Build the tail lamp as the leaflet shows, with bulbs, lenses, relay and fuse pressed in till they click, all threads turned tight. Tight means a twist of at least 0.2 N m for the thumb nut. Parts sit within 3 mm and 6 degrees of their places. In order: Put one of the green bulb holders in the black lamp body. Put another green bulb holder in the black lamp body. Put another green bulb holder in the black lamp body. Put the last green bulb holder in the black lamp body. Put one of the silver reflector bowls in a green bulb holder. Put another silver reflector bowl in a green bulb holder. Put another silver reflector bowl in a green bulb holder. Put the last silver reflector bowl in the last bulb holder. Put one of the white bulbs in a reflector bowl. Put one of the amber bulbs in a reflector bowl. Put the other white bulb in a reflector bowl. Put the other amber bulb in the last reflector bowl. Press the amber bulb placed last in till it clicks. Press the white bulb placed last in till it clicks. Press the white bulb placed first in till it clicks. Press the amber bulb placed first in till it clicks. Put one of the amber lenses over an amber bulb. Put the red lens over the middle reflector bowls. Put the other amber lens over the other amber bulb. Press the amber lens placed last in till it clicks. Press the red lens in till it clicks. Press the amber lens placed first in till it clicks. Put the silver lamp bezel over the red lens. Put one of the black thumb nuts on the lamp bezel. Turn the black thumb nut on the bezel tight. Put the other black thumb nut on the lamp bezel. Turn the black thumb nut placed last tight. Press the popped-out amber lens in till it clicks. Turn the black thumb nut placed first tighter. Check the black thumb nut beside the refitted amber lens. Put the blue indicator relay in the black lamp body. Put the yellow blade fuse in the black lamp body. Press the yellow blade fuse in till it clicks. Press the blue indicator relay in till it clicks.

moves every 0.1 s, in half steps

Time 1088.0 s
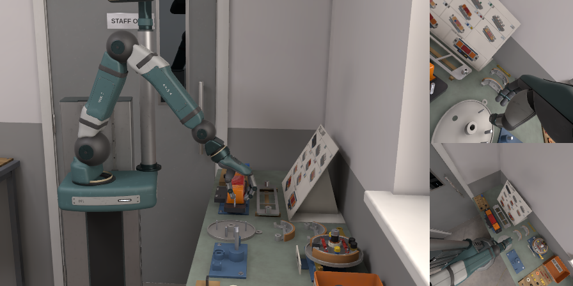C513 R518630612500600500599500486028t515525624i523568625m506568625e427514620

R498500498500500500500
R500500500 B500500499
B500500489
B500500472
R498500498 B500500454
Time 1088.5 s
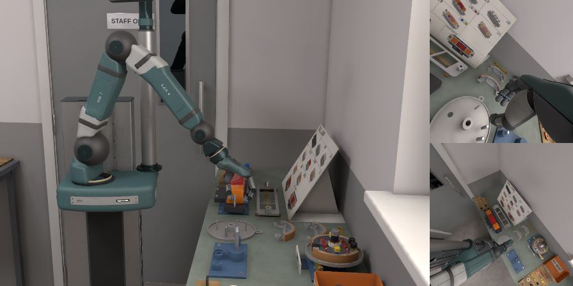C513 R516630606500600500598500481028t515525624i523568625m506568625e427514619

B500500446
B500500449
B500500464
B499500484
R502500502 B494500497
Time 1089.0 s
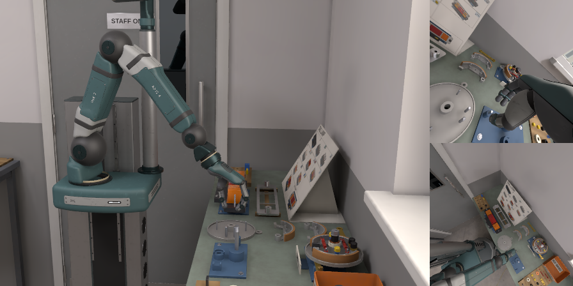C513 R511630591500600500595500469028t515525624i523568625m506568625e423514616

B483500502
B470500502
B458500501
B448500501
B440500500
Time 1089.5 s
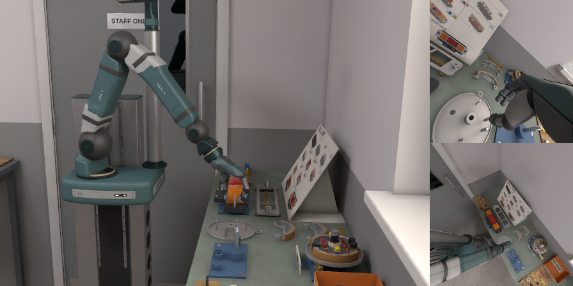C513 R513630611500600500595500469028t515525624i523568625m506568625e425515632

B436500500
B434500500
B434500501
B435500501
B441500501
